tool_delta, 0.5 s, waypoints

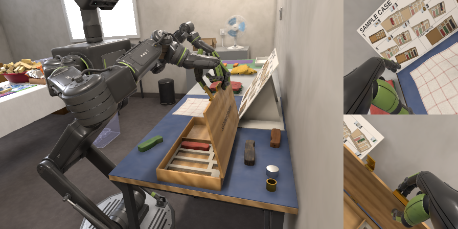R 123 213 723, 34 94 -1, 94 -34 -5, 29, tips 15 25 124, 24 69 125, 6 69 125, -10 40 66, -21 39 60. L 167 248 1265, 0 100 0, -94 0 35, 96, tips 15 12 123, 23 -106 124, 6 -106 125, -10 -40 67, -21 -39 60. Base. Camera 446, -3 37 93, 100 9 0

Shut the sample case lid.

R525410515486508483503t500500501i500501500m500501500r500500500l500500500 L500500500t500500500i500500500r500500500l499500501 B500500500
